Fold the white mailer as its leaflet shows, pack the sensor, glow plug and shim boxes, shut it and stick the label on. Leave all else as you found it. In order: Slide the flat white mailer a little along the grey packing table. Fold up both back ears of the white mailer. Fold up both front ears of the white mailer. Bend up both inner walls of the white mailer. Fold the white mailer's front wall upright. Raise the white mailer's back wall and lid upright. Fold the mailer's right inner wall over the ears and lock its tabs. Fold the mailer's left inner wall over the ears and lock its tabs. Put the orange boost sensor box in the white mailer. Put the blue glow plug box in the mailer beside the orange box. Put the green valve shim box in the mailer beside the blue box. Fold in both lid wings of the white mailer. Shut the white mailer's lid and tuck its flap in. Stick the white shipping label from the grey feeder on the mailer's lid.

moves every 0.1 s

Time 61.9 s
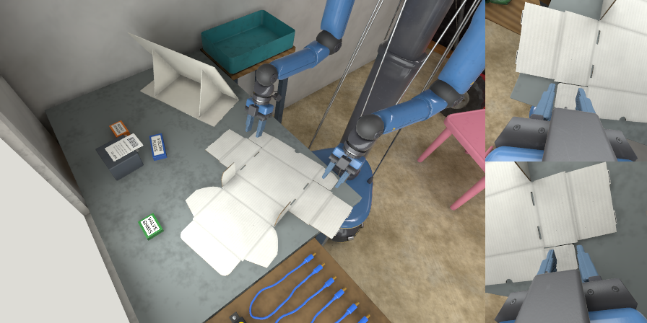C554 R513709441482592466424509564042e586653510 L579708385470592477424491564042e667652435

R499518502 L500519503
R499516500 L500516501
R500511500 L500511500
R501507500 L499506501
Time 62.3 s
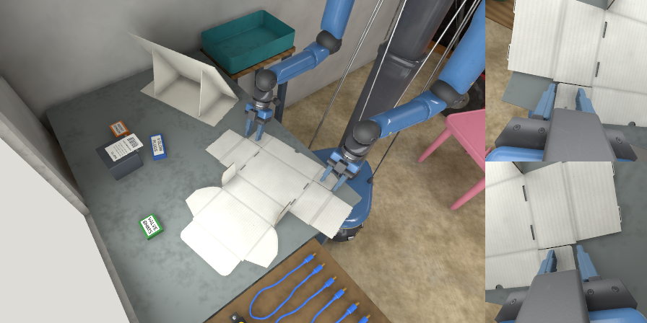C554 R512714441481592465424509564042e586653510 L578714386470592476424491564042e668652435

R505505496 L495504504
R509504493 L492503507
R508501494 L492500506
R504496496 L494495504
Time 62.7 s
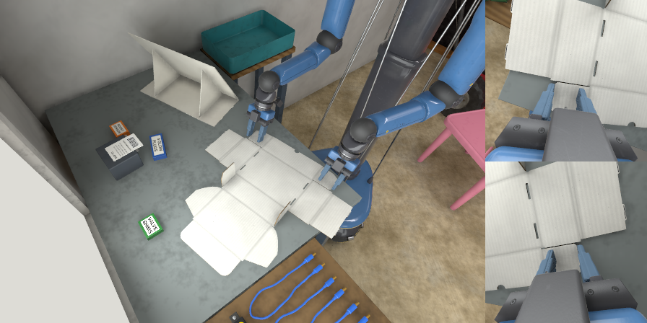C554 R514714440480592467424507565044e586653511 L577714387471593475424493564045e667652434

R505487495 L493485505
R508477494 L492476506501500502500
R514474491499499498507 L487473510501500502507
R514479490498499497500 L486478511502500503500
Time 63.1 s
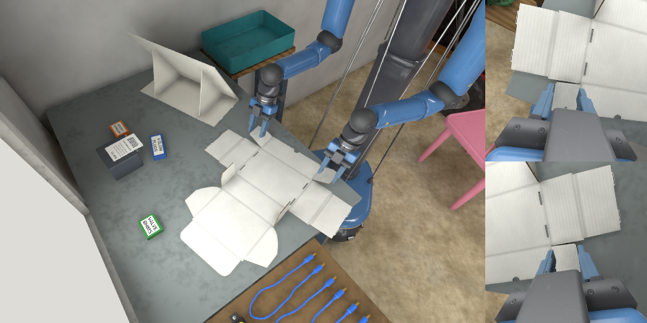C554 R516704438480592467424506564044e586653511 L575704389472593475423494564045e666653433

R500501501494500492500 L500499499507500508500
R485523513490500487500 L515521486511501512500
R486528511491500488500 L513526488509500511500
R495521504494500493500 L504520496506499508500
